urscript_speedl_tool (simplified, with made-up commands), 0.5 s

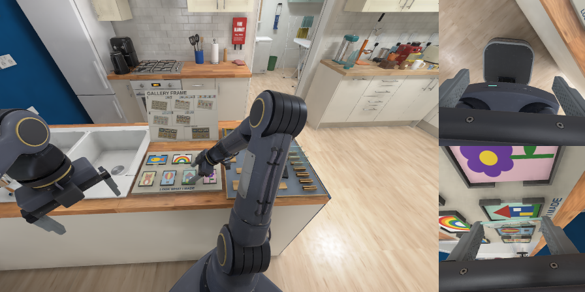R -122 586 462, -68 73 1, 4 6 -100, 75. L -308 363 180, 0 100 0, 64 0 77, 110. Base. Head -50 42. Camera 645, 0 67 74, 100 0 0

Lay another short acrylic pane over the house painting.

right: speedl(in_tool([0.007, 0.000, 0.008, 0.00, -0.02, 0.00]), a=5)
right: rq_move(97)
left: speedl(in_tool([0.000, 0.000, 0.000, 0.00, 0.00, 0.00]), a=5)
left: rq_move(0)
set_base([0.000, 0.000, 0.000])
set_head([0.00, 0.00])
